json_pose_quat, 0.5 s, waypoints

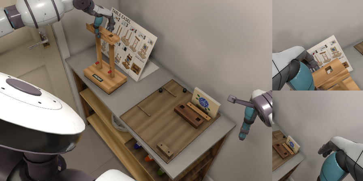R 576 -387 421, 0 0 -100, 100 0 0, 119, tips 21 -14 152, 30 130 154, 6 130 155. L 804 392 343, -6 2 -100, -98 21 6, 53, tips 22 -20 153, 30 -93 154, 6 -94 154. Base. Camera -27 -307 1129, 55 34 -76, 52 -86 0
{"right": {"position": [0.576, -0.387, 0.421], "rotation": [0.000, -0.707, -0.707, 0.000], "gripper": 0.119, "thumb": [0.021, -0.014, 0.152], "index": [0.030, 0.130, 0.154], "middle": [0.006, 0.130, 0.155]}, "left": {"position": [0.804, 0.392, 0.343], "rotation": [0.016, 0.628, -0.777, -0.028], "gripper": 0.053, "thumb": [0.022, -0.020, 0.153], "index": [0.030, -0.093, 0.154], "middle": [0.006, -0.094, 0.154]}, "base": [0.000, 0.000, 0.000]}

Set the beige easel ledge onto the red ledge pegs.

{"left": {"position": [0.794, 0.394, 0.180], "rotation": [0.016, 0.629, -0.777, -0.028], "gripper": 0.039, "thumb": [0.024, -0.048, 0.147], "index": [0.030, -0.073, 0.150], "middle": [0.007, -0.083, 0.151]}}
